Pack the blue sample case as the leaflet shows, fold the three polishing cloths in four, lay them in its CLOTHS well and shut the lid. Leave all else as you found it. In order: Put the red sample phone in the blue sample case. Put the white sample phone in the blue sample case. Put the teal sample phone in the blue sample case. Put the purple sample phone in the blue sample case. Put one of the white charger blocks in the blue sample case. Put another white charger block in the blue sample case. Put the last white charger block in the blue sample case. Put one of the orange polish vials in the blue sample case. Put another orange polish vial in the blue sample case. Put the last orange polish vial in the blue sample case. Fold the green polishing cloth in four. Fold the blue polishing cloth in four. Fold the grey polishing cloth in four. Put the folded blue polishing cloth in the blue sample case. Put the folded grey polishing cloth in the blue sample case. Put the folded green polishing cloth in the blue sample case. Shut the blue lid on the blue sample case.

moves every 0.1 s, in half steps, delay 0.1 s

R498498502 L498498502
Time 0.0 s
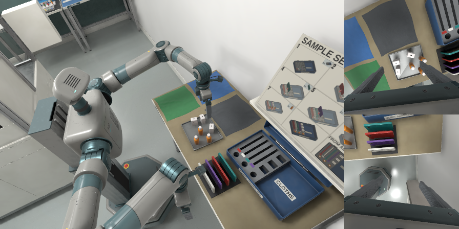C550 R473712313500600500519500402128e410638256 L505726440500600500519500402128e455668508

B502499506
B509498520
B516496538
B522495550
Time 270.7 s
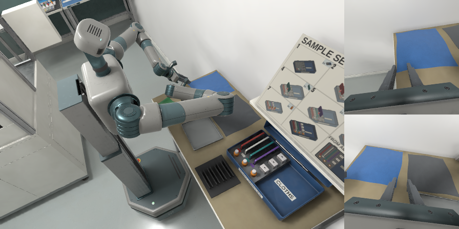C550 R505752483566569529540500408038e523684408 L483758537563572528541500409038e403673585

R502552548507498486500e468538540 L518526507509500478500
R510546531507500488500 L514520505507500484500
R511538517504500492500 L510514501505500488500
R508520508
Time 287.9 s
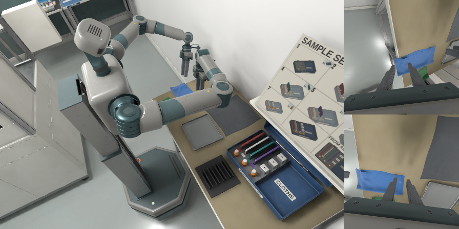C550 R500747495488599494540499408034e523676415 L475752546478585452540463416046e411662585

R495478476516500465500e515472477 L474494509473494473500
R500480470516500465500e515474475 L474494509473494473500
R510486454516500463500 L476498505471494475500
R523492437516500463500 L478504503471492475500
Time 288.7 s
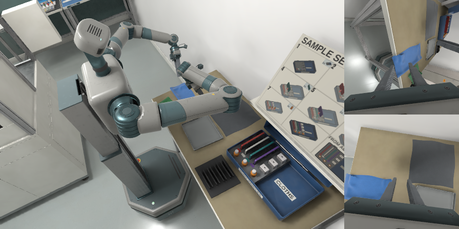C550 R504743480531594514540500408038e529670400 L467754548508566426529427438053e386670588

R543502404514500465500e514502419 L482522493469488478500
R543500404514500467500 L484522495469488478500
R545502402511500473500 L482522495469488478500e481558485
R549506400509500478500 L482520495469488480500e481568481
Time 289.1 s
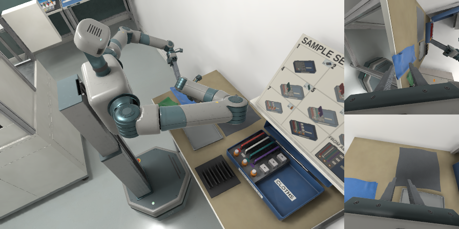C550 R512744464550584522540500409038e532671385 L465758547521550416523414455053e381677587

R553510399505500486500 L482520495469488480500e483572477
R553514397503500490500 L482520495469488480500e485578473
R555514397502500494500 L482520495469488480500e492580470
R555514399502500494500 L482520495469490480500e490590461
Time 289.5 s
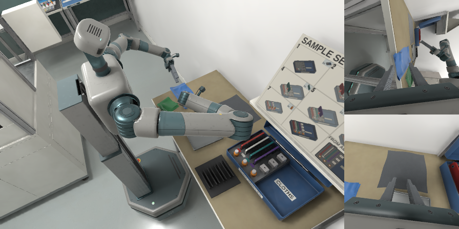C550 R521745447558577526541500409038e532672365 L462761547531530410514405473053e378688583

R551512406502500494500 L482518493471490482500e490588459
R544512418 L485518489477492485500e490580459
R535508436502500496500 L487514483485494489500e490556469
R524506453 L491512478e491536480
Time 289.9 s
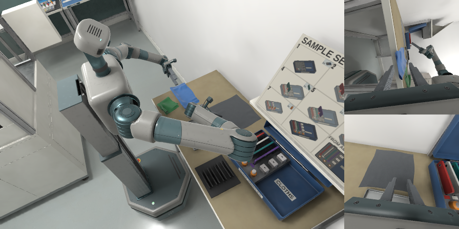C550 R530748431560575527541500409038e529670343 L459765546539511408505401490053e375703577

R513502473 L495506480
hold
hold
R500500498
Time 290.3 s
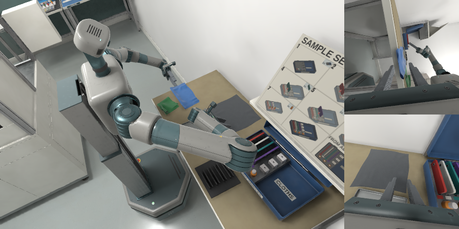C550 R534749425561574528541500409038e526668335 L458767543540507409502400494053e373707575

hold
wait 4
R500500500
hold
hold
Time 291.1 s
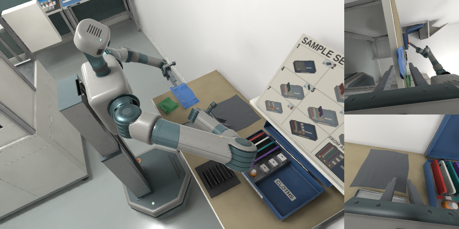C550 R534749425561574527541500409038e526669335 L458767543540507409502400494053e373707575

hold
R498498498 L505500490500500500493
L509500480500500500487e502514492
L512500471e499518490
L512500469e497518488
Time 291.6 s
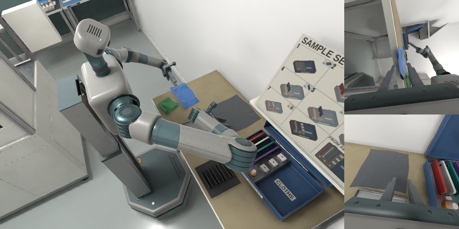C550 R534749426561574527541500409038e526669335 L459767542540507409502400494040e373707574

L509500472e497516490
L509500476e499514490
L505500484e496514492
L503498490e498512492
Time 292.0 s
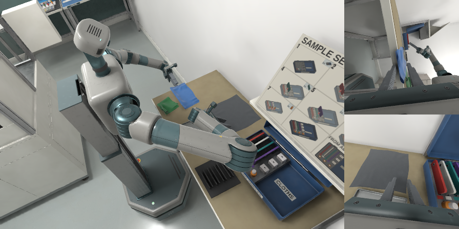C550 R534749425561574527541500409038e526669335 L461767537540507409503400494040e372710573

L500498494
hold
hold
L500498498500500500460
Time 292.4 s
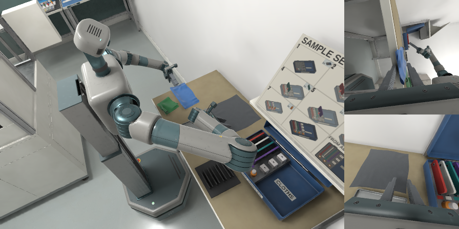C550 R534749425561574527541500409038e526669335 L461767536540507409503400494040e372711572

hold
hold
hold
hold
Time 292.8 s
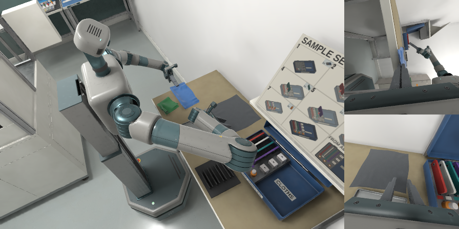C550 R534749425561574527541500409038e526669335 L462767536540507409503400494002e372711572

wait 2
L498496498502500500500
L498492498506500502500e490496503
L498490498512500505500e482486507
L498486498518500507500e475478511
